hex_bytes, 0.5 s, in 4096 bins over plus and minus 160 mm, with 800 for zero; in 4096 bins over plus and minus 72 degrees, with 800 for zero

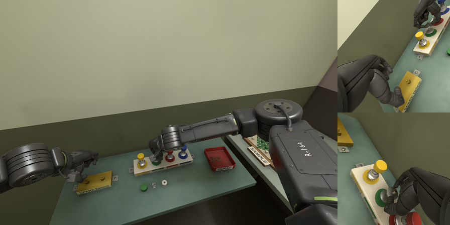R -57 491 380, 0 100 0, -62 0 79, 14, tips 14 20 91, 14 56 92, 5 37 55, -8 35 49, -18 34 44. L -273 431 269, 0 100 0, -14 0 -99, 24, tips 13 -14 91, 14 -65 92, 5 -37 62, -8 -34 55, -18 -32 50. Base. Camera 1316, 0 56 83, 100 0 0

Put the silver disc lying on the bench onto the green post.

7FF803863800800800FFF800800800800800800800800800800800800800800800800800800800800800B29800800800800800800800800800800800800800800800800800800
